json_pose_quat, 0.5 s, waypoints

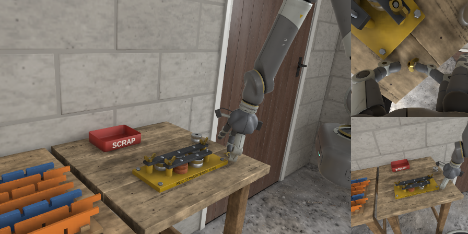R 423 -87 9, 21 3 -98, 30 -95 3, 32, tips 0 -32 158, 30 122 159, 0 24 160, -30 124 157. Base. Camera 271 875 436, 34 -89 -30, -92 -38 7
{"arm": {"position": [0.423, -0.087, 0.009], "rotation": [0.001, 0.982, 0.155, 0.107], "gripper": 0.032, "thumb": [0.000, -0.032, 0.158], "index": [0.030, 0.122, 0.159], "middle": [0.000, 0.024, 0.160], "ring": [-0.030, 0.124, 0.157]}, "base": [0.000, 0.000, 0.000]}

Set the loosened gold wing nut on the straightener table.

{"arm": {"position": [0.424, -0.088, 0.058], "rotation": [0.008, 0.994, 0.077, 0.082], "gripper": 0.039, "thumb": [0.000, -0.033, 0.158], "index": [0.030, 0.126, 0.155], "middle": [0.000, 0.030, 0.160]}}
